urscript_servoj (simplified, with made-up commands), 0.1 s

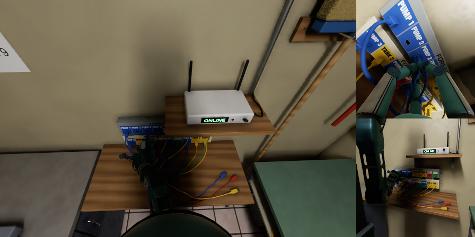R joints -18 -7 112 27 -43 41, 548 142 1056, 100 1 -8, 5 -87 50, 0, tips 0 -4 152, 8 5 153, -8 5 153. Torso joints 779. Base. Camera 105 -3 1678, 69 -2 -73, -3 -100 0
servoj([-0.3117, -0.1140, 1.9536, 0.4791, -0.7488, 0.7076])
rq_move(255)
set_thumb([0.000, -0.004, 0.152])
set_index([0.008, 0.005, 0.153])
set_middle([-0.008, 0.005, 0.153])
set_torso([0.779])
set_base([0.000, 0.000, 0.0000])

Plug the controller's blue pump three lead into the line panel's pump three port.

servoj([-0.2900, -0.0577, 1.8951, 0.5059, -0.7586, 0.6794])
set_thumb([0.000, 0.003, 0.149])
set_index([-0.001, 0.000, 0.148])
set_middle([0.002, -0.001, 0.148])
set_base([0.000, 0.000, 0.0005])
